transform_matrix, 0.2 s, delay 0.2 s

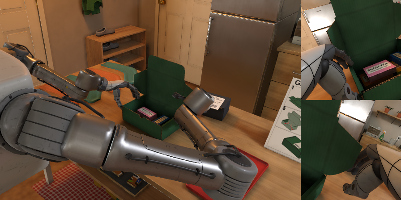R 748 -185 102, 26 29 -92, 95 7 30, 30, tips 15 28 134, 25 74 135, 6 74 135, -11 74 131. L 650 112 70, 28 -38 -88, -94 6 -32, 74, tips 11 -6 134, 26 -96 135, 6 -96 135, -12 -98 132. Base. Camera -107 -634 700, 67 55 -50, 65 -76 3
right matrix: -0.153 0.953 0.263 0.748 0.953 0.072 0.293 -0.185 0.260 0.295 -0.919 0.102; gripper: 0.030; thumb: 0.015 0.028 0.134; index: 0.025 0.074 0.135; middle: 0.006 0.074 0.135; ring: -0.011 0.074 0.131
left matrix: -0.180 -0.944 0.278 0.650 -0.922 0.063 -0.381 0.112 0.342 -0.325 -0.882 0.070; gripper: 0.074; thumb: 0.011 -0.006 0.134; index: 0.026 -0.096 0.135; middle: 0.006 -0.096 0.135; ring: -0.012 -0.098 0.132
base: 0.000 0.000 0.000

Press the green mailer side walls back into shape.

right matrix: -0.154 0.951 0.270 0.739 0.955 0.073 0.289 -0.160 0.255 0.302 -0.919 0.100; thumb: 0.014 0.028 0.134
left matrix: -0.176 -0.945 0.274 0.650 -0.924 0.062 -0.378 0.113 0.340 -0.320 -0.884 0.069; thumb: 0.012 -0.006 0.134; index: 0.025 -0.096 0.135; middle: 0.007 -0.097 0.135
